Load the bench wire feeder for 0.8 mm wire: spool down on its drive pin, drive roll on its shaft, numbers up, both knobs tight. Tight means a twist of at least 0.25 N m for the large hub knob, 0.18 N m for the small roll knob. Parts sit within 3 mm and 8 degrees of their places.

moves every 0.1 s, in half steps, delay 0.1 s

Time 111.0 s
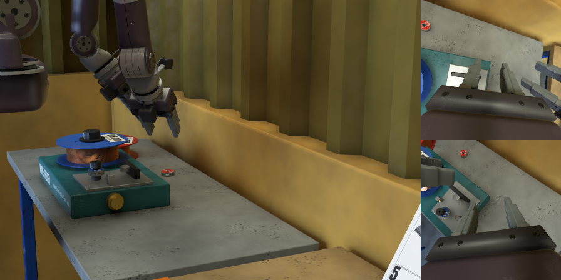C513 R473582631519576563596500471054e448471584 L460579655561579509540479411041e420464649

done
